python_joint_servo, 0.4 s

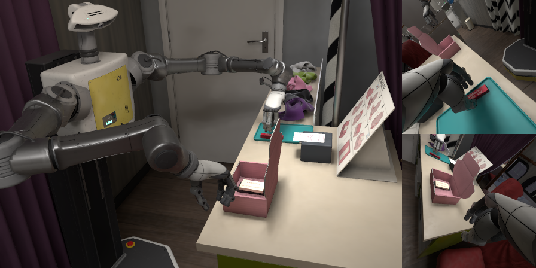R joints 61 80 -53 107 106 -52 -19, 646 -314 1020, 5 8 -100, 56 82 9, 28, tips 15 29 134, 25 72 135, 7 73 135, -11 73 131. L joints 41 72 -33 90 114 -82 -69, 586 423 909, 0 0 -100, 0 100 0, 35, tips 14 -25 134, 26 -76 135, 7 -76 135, -11 -44 71. Torso joints 692. Base. Camera 995 -1055 1581, -41 81 -41, 91 42 -7
right.servo_j([1.068, 1.392, -0.931, 1.868, 1.854, -0.904, -0.325])
right.gripper.move(0.028)
right.move_thumb(0.015, 0.029, 0.134)
right.move_index(0.025, 0.072, 0.135)
right.move_middle(0.007, 0.073, 0.135)
right.move_ring(-0.011, 0.073, 0.131)
left.servo_j([0.716, 1.258, -0.582, 1.572, 1.996, -1.437, -1.205])
left.gripper.move(0.035)
left.move_thumb(0.014, -0.025, 0.134)
left.move_index(0.026, -0.076, 0.135)
left.move_middle(0.007, -0.076, 0.135)
left.move_ring(-0.011, -0.044, 0.071)
torso.move(0.692)
base.move(0.000, 0.000, 0.000)

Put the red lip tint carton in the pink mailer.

right.move_thumb(0.015, 0.028, 0.134)
left.servo_j([0.681, 1.228, -0.594, 1.554, 1.960, -1.405, -1.235])
left.move_index(0.025, -0.077, 0.135)
